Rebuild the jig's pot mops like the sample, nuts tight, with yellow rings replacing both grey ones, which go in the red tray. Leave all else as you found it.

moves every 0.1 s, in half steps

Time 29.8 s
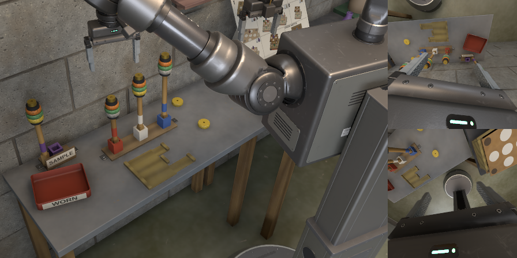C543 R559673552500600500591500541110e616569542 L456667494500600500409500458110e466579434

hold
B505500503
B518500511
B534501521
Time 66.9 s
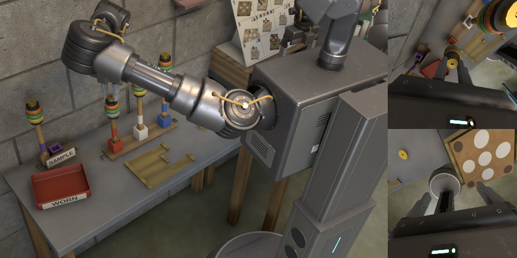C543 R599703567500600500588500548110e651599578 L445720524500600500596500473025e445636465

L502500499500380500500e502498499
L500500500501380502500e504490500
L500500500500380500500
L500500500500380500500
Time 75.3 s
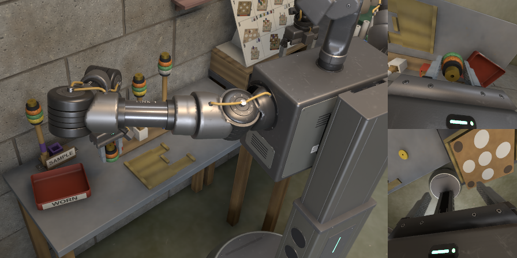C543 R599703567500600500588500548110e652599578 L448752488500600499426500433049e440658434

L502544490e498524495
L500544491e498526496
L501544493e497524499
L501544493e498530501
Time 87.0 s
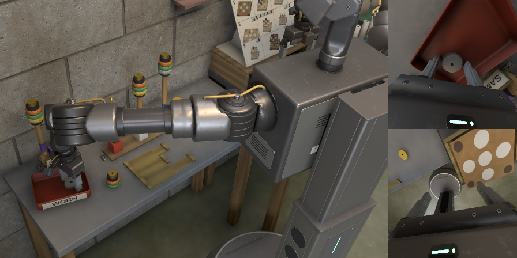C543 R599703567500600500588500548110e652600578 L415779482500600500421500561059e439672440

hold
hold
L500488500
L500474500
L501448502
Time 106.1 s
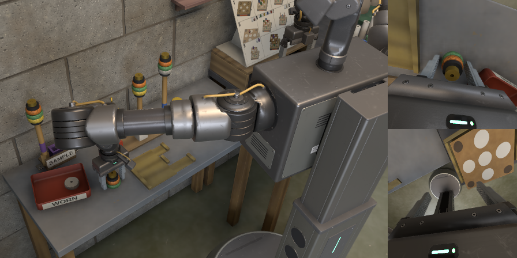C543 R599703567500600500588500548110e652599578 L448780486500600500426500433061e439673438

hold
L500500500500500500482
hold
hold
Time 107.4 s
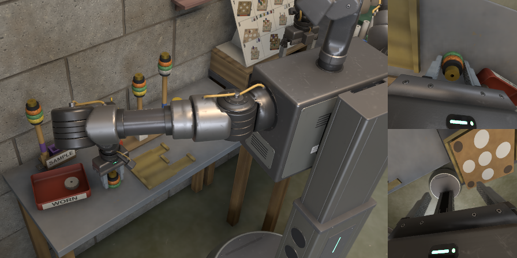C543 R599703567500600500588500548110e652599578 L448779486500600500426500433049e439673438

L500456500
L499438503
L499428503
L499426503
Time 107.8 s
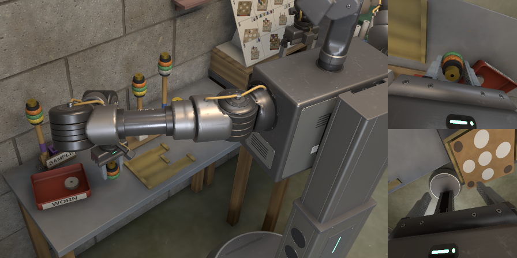C543 R599703567500600500588500548110e652599578 L448767486500600500426500433049e440669434

Re499500498 L501428506e501470493
L500428511
L499428513
L500428515
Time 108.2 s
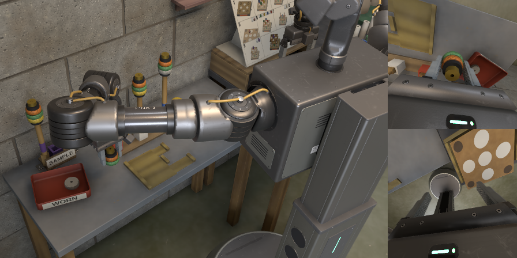C543 R599703567500600500588500548110e652599578 L448752489500600500426500433049e440664432

L499430518
L498430521e502458519
L498430525e503446521
L499432527e503446523
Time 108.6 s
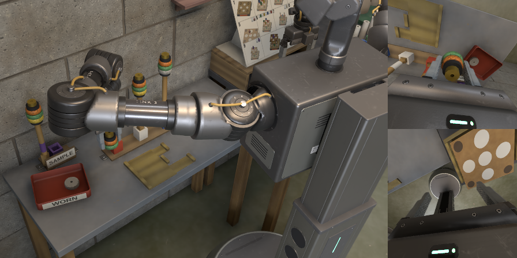C543 R599703567500600500588500548110e652599578 L448738493500600500426500433049e440656435

L499432527e506448528
L498432529e507446525
L498434529e509444526
L497434532e512442527
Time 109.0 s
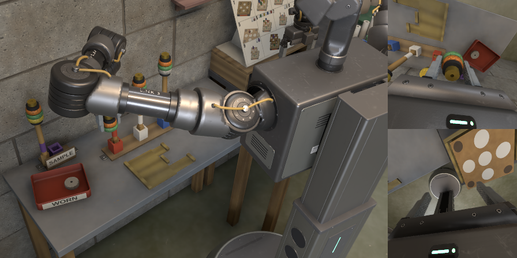C543 R599703567500600500588500548110e652599578 L447725499500600500426500433049e442646439

L497436538e513444536
L498444545e516442541
L498452555e516448552
L494462562e515458559
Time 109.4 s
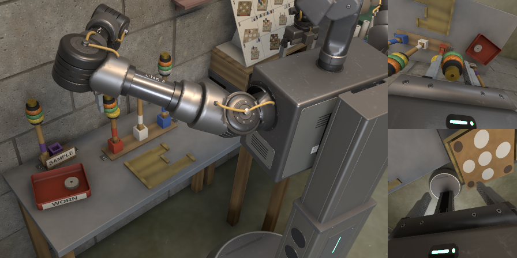C543 R599703567500600500588500548110e652599578 L447714509500600500426500433049e445634447

L495476568
L495488568
L497502563
L496516550
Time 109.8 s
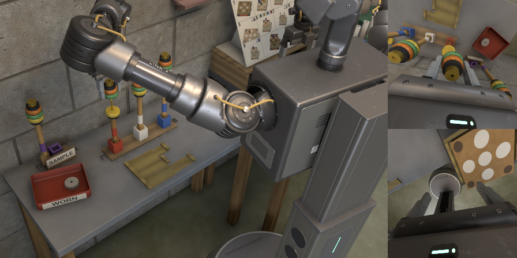C543 R599703567500600500588500548110e652599578 L446712521500600500426500433049e447630460

L498524531
L499524513
L499514503
hold
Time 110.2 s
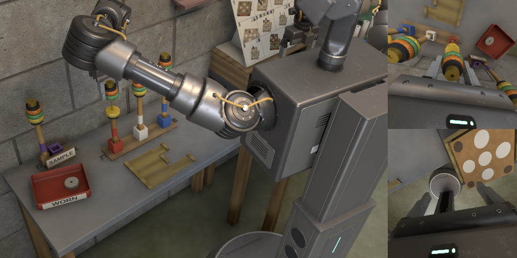C543 R598703567500600500588500548110e652599578 L445716524500600500426500433049e447632465

hold
hold
hold
hold
L502504499
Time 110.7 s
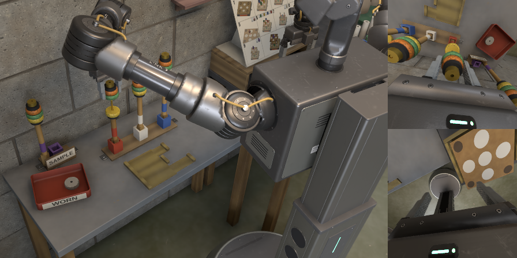C543 R599703567500600500588500548110e652599578 L445716524500600500426500433049e447632465

L502508499
L500512500
L500512500
L500512500
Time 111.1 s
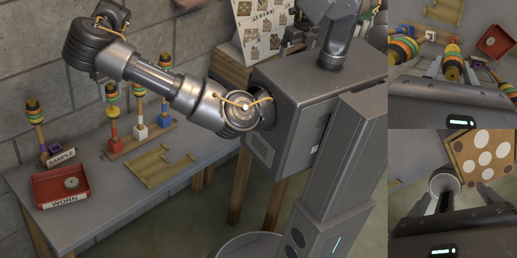C543 R599703567500600500588500548110e652599578 L445719524500600500426500433049e446634465

L500512500
L500510500
L500510500
L502510499
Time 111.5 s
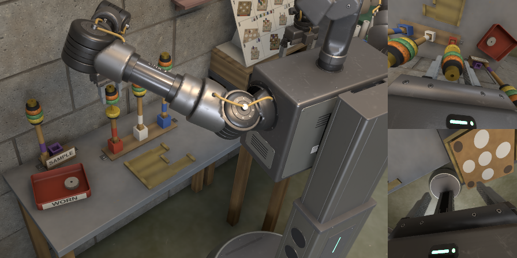C543 R599703567500600500588500548110e652599578 L445721524500600500426500433049e446635465

L502512499
hold
L500502500
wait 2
L500506500
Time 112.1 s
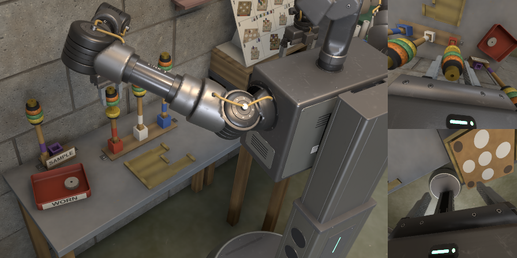C543 R599703567500600500588500548110e652599578 L445722524500600500426500433049e446636465

L500512500e502498504
L499520498
L499520498
L499520498
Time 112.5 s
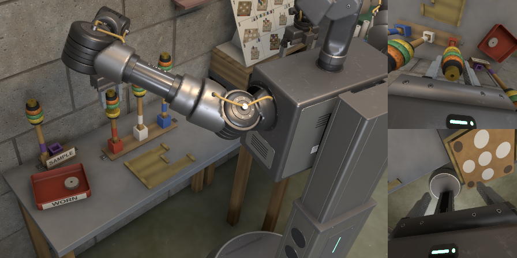C543 R599703567500600500588500548110e652599578 L445726524500600500426500433049e445637466

L500518500
L500516500
L502514499
L503512501
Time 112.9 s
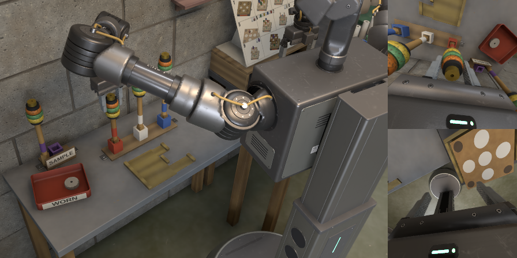C543 R599703567500600500588500548110e652599578 L445729524500600500426500433049e445639467

L501510502500500500512
L501506502
hold
hold
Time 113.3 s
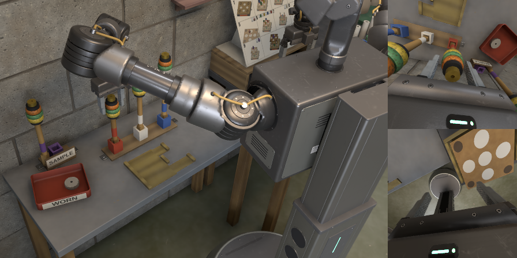C543 R599703567500600500588500548110e652599578 L445731524500600500426500433061e445639467

hold
hold
L500488500500492500500
L500476500500482500500
L500460500501470502500
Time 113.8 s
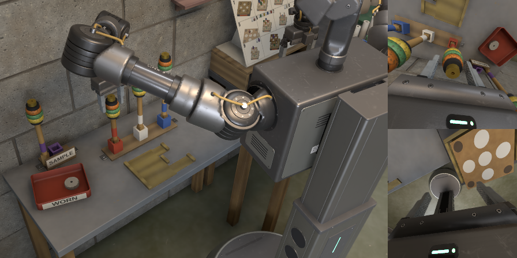C543 R599703567500600500588500548110e652599578 L445728524500600500431500427061e445639467

L501452497499466503500
L501456497500468500500
L500466500500474500500
L500482500
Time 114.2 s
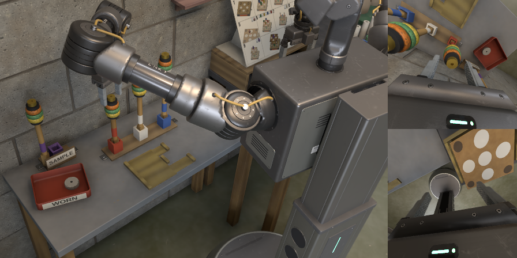C543 R599703567500600500588500548110e652599578 L445720524499600500448500415061e446635465

hold
L500500500499500498500
L500500500
L500500500500500500500
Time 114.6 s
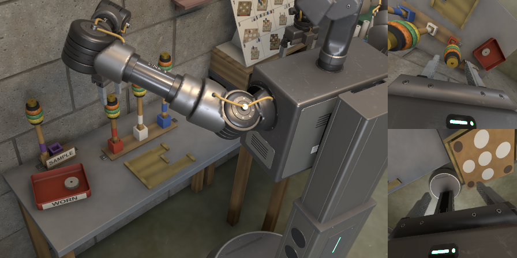C543 R599703567500600500588500548110e652599578 L445720524500600500448500414061e446635465

L500500500500500500460
L500500500500500500460
L502500499500500500460
L502500499500500500460
L500500500500500500460
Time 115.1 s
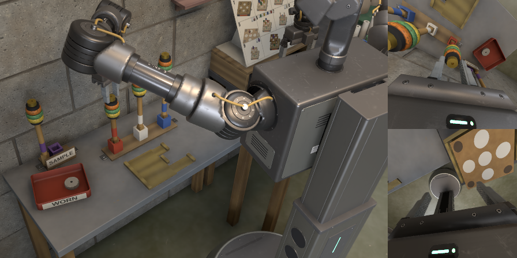C543 R599703567500600500588500548110e652599578 L446720524500600500448500414029e446635465

L500498500500500500471
hold
hold
L500500500500526500500e503492501
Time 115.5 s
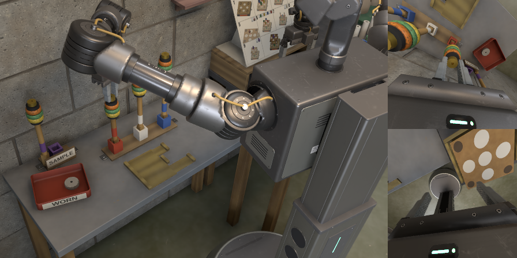C543 R599703567500600500588500548110e652599578 L446720524500600500447500415025e446635465

L500500500500570500500
L500500500500604500500
L500500500500618500500e507486501
L500498500500620500500
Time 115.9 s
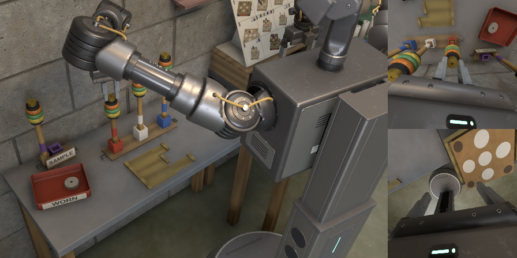C543 R599703567500600500588500548110e652599578 L445720524500600500405500469025e447633465

L500498500500622500500
L500498500500622500500
L500498500500622500500
L500498500501622502500
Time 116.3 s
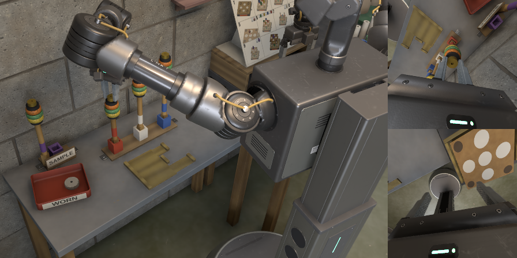C543 R599703567500600500588500548110e652599578 L445720524500600500413500550025e447631465

L502498499501622502500
L500498500500622500500e500500500
L500498500500622500500e496508502
L500498500500622500500
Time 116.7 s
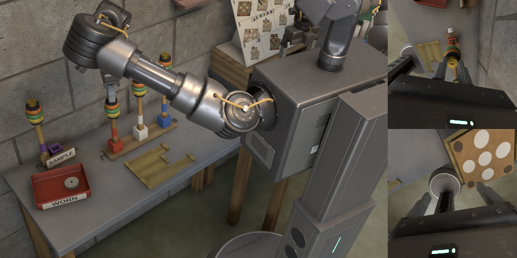C543 R599703567500600500588500548110e652599578 L445720524500600500479500598025e447631465

L502498499500622500500
L502498499500620500500e500502500
L502498499500620500500
L500498500500620500500
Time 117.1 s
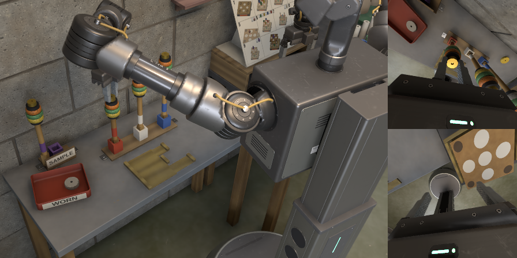C543 R599703567500600500588500548110e652599578 L445720524501600500559499581025e447632465

L500498500500622500500
L500498500500622500500e498502501
L502498499500622500500
L500500500500622500500
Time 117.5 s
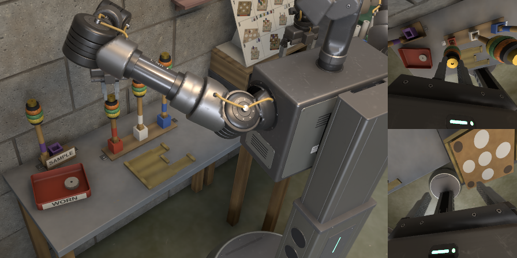C543 R598703567500600500588500548110e652599578 L445720524501600500599499511025e447631466

L500500500500620500500e501500502
L500498500500622500500
L502498499500622500500
L502498499500622500500e500498500
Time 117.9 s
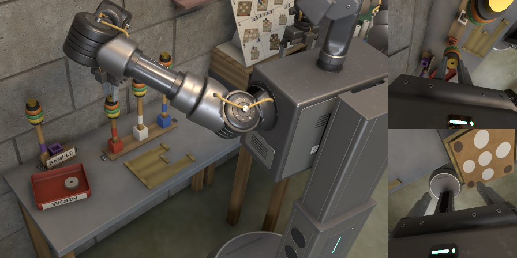C543 R598703567500600500588500548110e652599578 L446720524500600500574499433025e448631466

L500498500500622500500e497506499
L500498500500622500500
L500498500500622500500
L502498499501594502500
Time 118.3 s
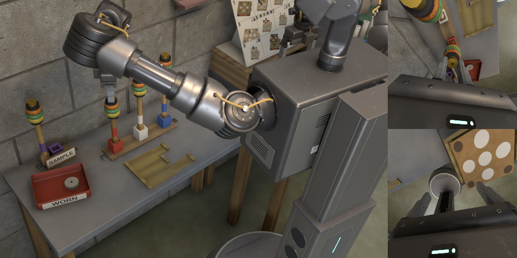C543 R599703567500600500588500548110e652599578 L445720524500600500501500400025e448631466

L500498500500552500500
hold
hold
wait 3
L502498499
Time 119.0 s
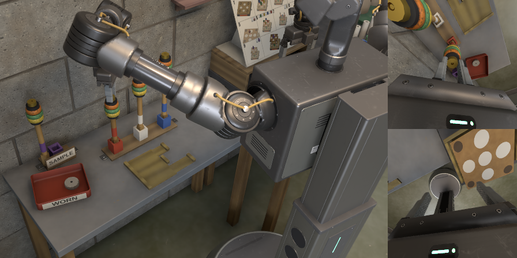C543 R599703567500600500588500548110e652599578 L445720524500600500488500401025e448630466

hold
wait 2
L500498500500500500514
hold
hold
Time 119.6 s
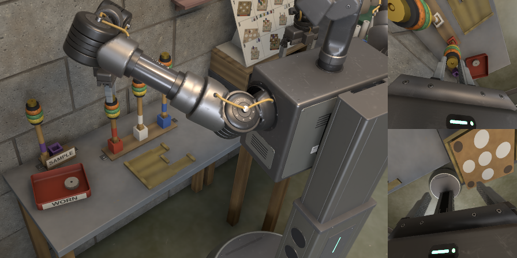C543 R599703567500600500588500548110e652599578 L445720524500600500488500401036e448630466

L502498499
L502500499500476500500
L500500500500430500500
L499500498500394500500e496508500
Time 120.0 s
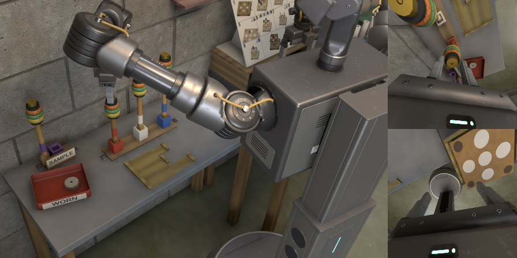C543 R599703567500600500588500548110e652599578 L446720524500600500508500400039e447631466

L500500500500382500500
L502500499500380500500
L502500499500380500500
L500500500500380500500
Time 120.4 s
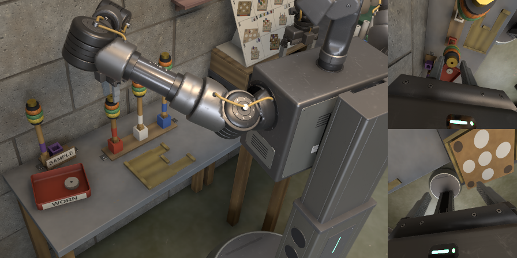C543 R599703567500600500588500548110e651599578 L446719524501600500579499438039e446634465

L500500500500378500500e497510499
L500500500501380502500
L500500500501378502500
L500500500500380500500e498504501
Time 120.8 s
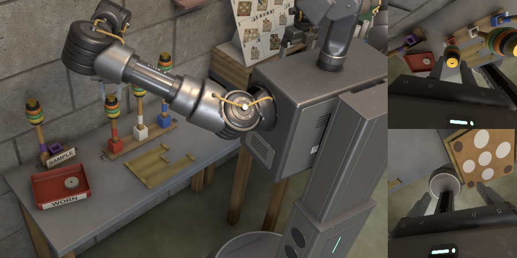C543 R599703567500600500588500548110e652599578 L446720524500600500599500517039e445636465

L500500500500378500500e503492501
L501500502500378500500
L502500499500378500500e498502496
L500500500500380500500
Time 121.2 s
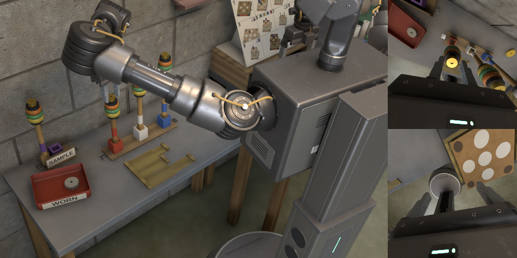C543 R599703567500600500588500548110e652599578 L446720524500600500553500585039e445636465

L500500500500380500500e502494499
L500500500500378500500
L500498500501380502500e501496497
L502500499500378500500
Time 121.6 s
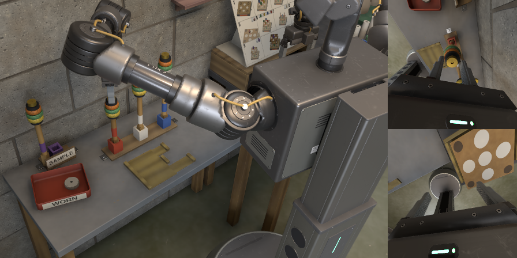C543 R599703567500600500588500548110e652599578 L446720524500600500473500596039e445636465

L502500499500378500500e502494499
L499500498500380500500
L500500500501378502500e500498500
L500500500500380500500
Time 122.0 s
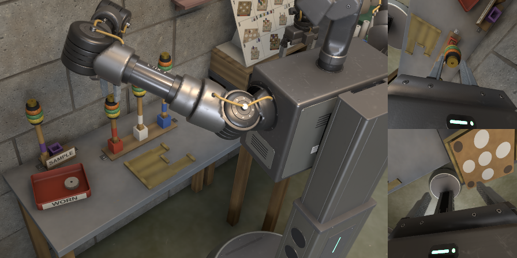C543 R599703567500600500588500548110e652599578 L446720524500600500410500544039e445636465

L500500500502380499500e503492501
L500500500502380499500
L500500500500378500500e501500502
L500500500500378500500
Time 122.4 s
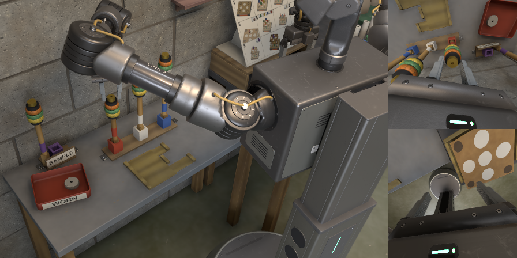C543 R599703567500600500588500548110e651599578 L446720524500600500407500462039e445636465

L500500500500380500500
L500500500500404500500e497506499
L500500500500448500500
hold
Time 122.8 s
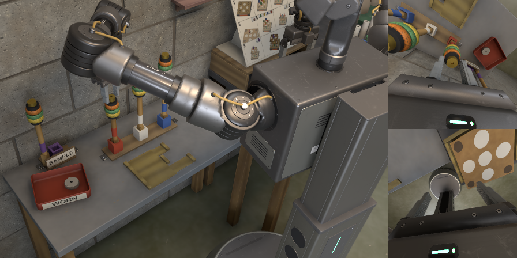C543 R598703567500600500588500548110e652599578 L445720524500600499448500415039e445637465

hold
L500500500500502500461
hold
hold
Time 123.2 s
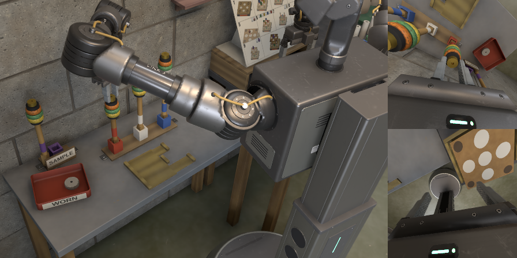C543 R599703567500600500588500548110e652599578 L446720524500600500448500415025e445637465

hold
hold
hold
L502500499500524500500
L502500499500568500500
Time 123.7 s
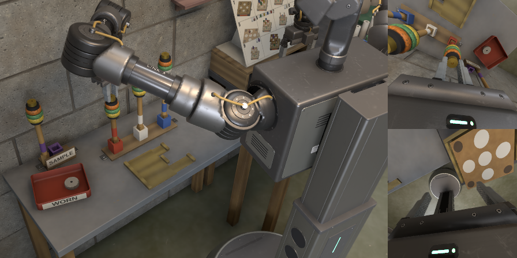C543 R599703567500600500588500548110e652599578 L446720524500600500439500421024e445637465

L500500500500606500500
L500500500500620500500e504488500
L500500500500620500500
L500500500500620500500
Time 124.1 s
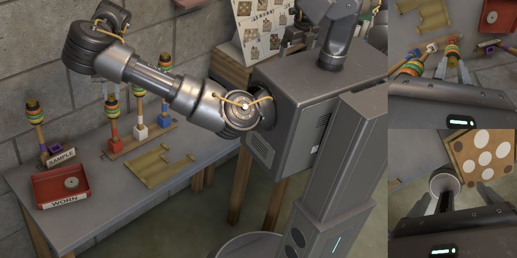C543 R599703567500600500588500548110e652599578 L446720524500600500401500490024e446635465

L500500500500620500500e505488502
L500498500500622500500
L502498499498622501500
L502498499498620501500e507482501
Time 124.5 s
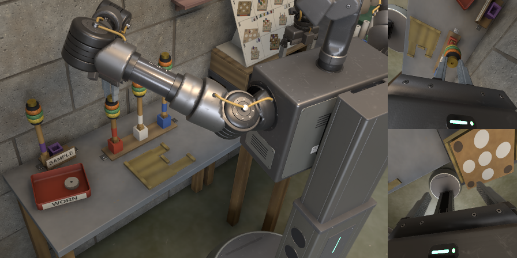C543 R599703567500600500588500548110e652599578 L446720524500600500426500567024e446633465

L500498500500620500500
L500498500500622500500
L500498500500624500500e500500500
L502498499500622500500
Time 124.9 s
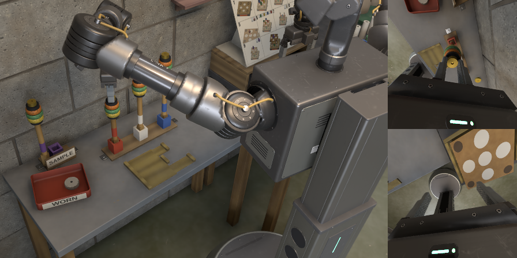C543 R599703567500600500588500548110e652599578 L446720524500600500500500600024e447631465

L500498500500622500500
L502498499500622500500e500502500
L502498499500620500500
L500498500500620500500
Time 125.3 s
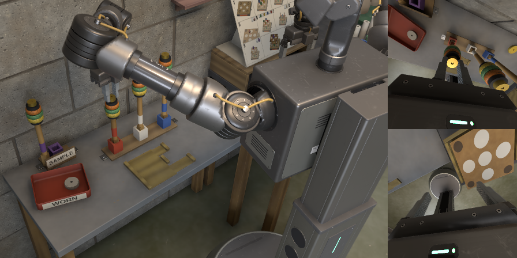C543 R599703567500600500588500548110e652599578 L446720524500600500574499567024e447632465

L500498500500622500500
L500498500500622500500e498504501
L502498499500622500500
L500498500500620500500
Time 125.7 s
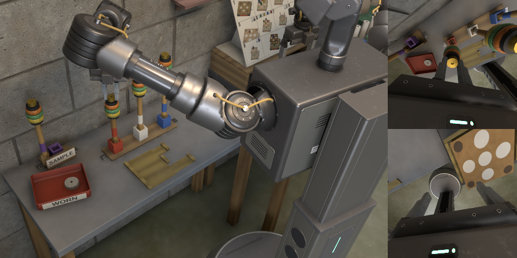C543 R598703567500600500588500548110e652599578 L446720524501600500600499490024e447632466

L500498500500622500500
L500498500500622500500e498502501
L502498499500622500500
L502500499500622500500
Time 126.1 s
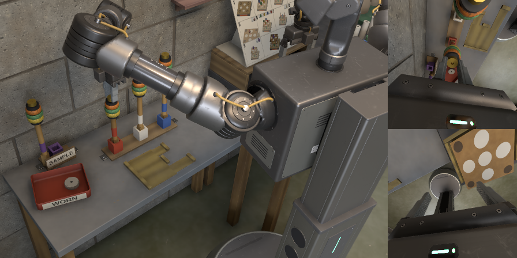C543 R598703567500600500588500548110e652599578 L446720524500600500559500419024e447631466

L502500499500622500500
L500498500500622500500e503498501
L500498500500598500500
L500498500500552500500
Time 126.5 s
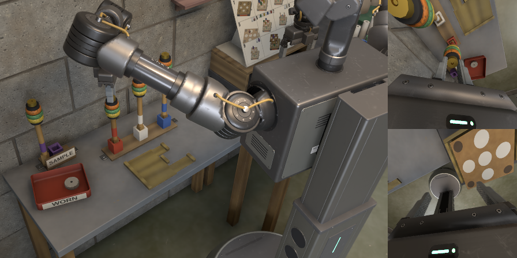C543 R599703567500600500588500548110e652599578 L446720524500600500490500400024e448631466

hold
hold
hold
L500498500500500500515
hold
